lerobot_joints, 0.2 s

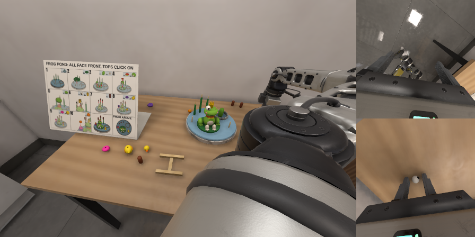R joints 83 121 -101 68 -81 76 -71, 56 -727 15, 0 0 -100, -28 96 0, 33. L joints 100 71 -89 115 -83 98 -91, 380 310 133, 0 0 -100, 70 -71 0, 110. Torso joints 326. Base. Head -53 39. Camera 91 -68 410, 46 -62 -63, -80 -60 0
{"right_j1.pos": 83.4, "right_j2.pos": 121.5, "right_j3.pos": -101.3, "right_j4.pos": 68.1, "right_j5.pos": -80.5, "right_j6.pos": 75.9, "right_j7.pos": -70.9, "right_grip.pos": 30, "left_j1.pos": 100.0, "left_j2.pos": 71.1, "left_j3.pos": -89.4, "left_j4.pos": 115.5, "left_j5.pos": -82.8, "left_j6.pos": 97.6, "left_j7.pos": -90.6, "left_grip.pos": 100, "t1.pos": 326.2, "forward.pos": 0.0, "left.pos": 0.0, "turn_left.pos": 0.0, "pan.pos": -53.1, "tilt.pos": 39.4}

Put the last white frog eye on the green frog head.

{"right_j1.pos": 83.4, "right_j2.pos": 121.5, "right_j3.pos": -101.3, "right_j4.pos": 68.2, "right_j5.pos": -80.5, "right_j6.pos": 75.9, "right_j7.pos": -70.9, "right_grip.pos": 8, "left_j1.pos": 100.0, "left_j2.pos": 71.1, "left_j3.pos": -89.4, "left_j4.pos": 115.5, "left_j5.pos": -82.8, "left_j6.pos": 97.6, "left_j7.pos": -90.6, "left_grip.pos": 100, "t1.pos": 326.2, "forward.pos": 0.0, "left.pos": 0.0, "turn_left.pos": 0.0, "pan.pos": -53.0, "tilt.pos": 39.4}
